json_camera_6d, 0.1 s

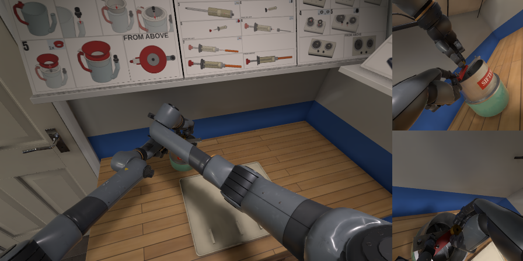R -61 29 836, -2 75 66, 53 -55 65, 21, tips 16 28 123, 25 67 124, 6 66 124, -13 41 60. L -149 104 830, 21 40 89, -40 87 -29, 0, tips 35 -77 94, 30 -111 121, 6 -40 65, -13 -37 60. Base. Camera 743, 0 -75 -66
{"right": {"position": [-0.061, 0.029, 0.836], "rotation": [-0.850, -0.362, 0.382, 0.526, -0.552, 0.647], "gripper": 0.021, "thumb": [0.016, 0.028, 0.123], "index": [0.025, 0.067, 0.124], "middle": [0.006, 0.066, 0.124], "ring": [-0.013, 0.041, 0.060]}, "left": {"position": [-0.149, 0.104, 0.830], "rotation": [0.890, 0.300, -0.343, -0.404, 0.868, -0.290], "gripper": 0.000, "thumb": [0.035, -0.077, 0.094], "index": [0.030, -0.111, 0.121], "middle": [0.006, -0.040, 0.065], "ring": [-0.013, -0.037, 0.060]}, "base": [0.000, 0.000, 0.000]}

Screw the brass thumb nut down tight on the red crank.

{"right": {"position": [-0.058, 0.029, 0.837], "rotation": [-0.988, -0.118, 0.100, 0.153, -0.643, 0.750], "gripper": 0.026, "thumb": [0.016, 0.026, 0.123], "index": [0.025, 0.069, 0.124], "middle": [0.006, 0.068, 0.124], "ring": [-0.013, 0.041, 0.060]}, "left": {"position": [-0.151, 0.112, 0.836], "rotation": [0.891, 0.301, -0.339, -0.410, 0.854, -0.320], "gripper": 0.000, "thumb": [0.035, -0.077, 0.094], "index": [0.029, -0.097, 0.125], "middle": [0.006, -0.040, 0.065], "ring": [-0.013, -0.037, 0.060]}, "base": [0.000, 0.000, 0.000]}
